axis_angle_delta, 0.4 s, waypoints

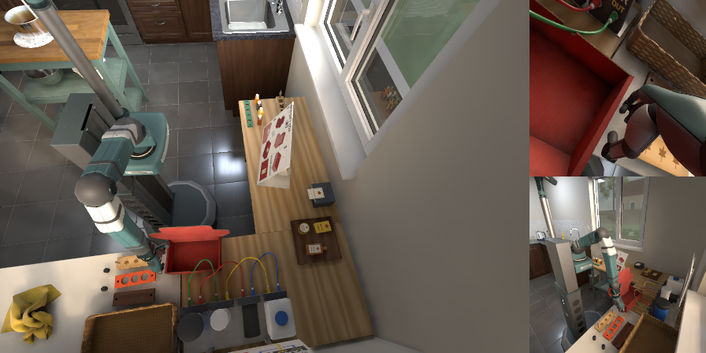R 111 -426 790, 8 42 -90, -8 -90 -43, 25, tips 16 19 107, 16 75 107, 6 44 74. Base. Camera 512 -613 2037, 8 44 -89, 100 -6 6

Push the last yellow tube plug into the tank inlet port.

position: 2.5 0.0 0.0; rotation: 0.11 -0.58 -0.81 0.2; gripper: 2.5; thumb: 0.0 0.0 -0.1; index: 0.0 -0.1 0.0; middle: 0.0 0.0 -0.1
base: 0.0 0.0 0.0
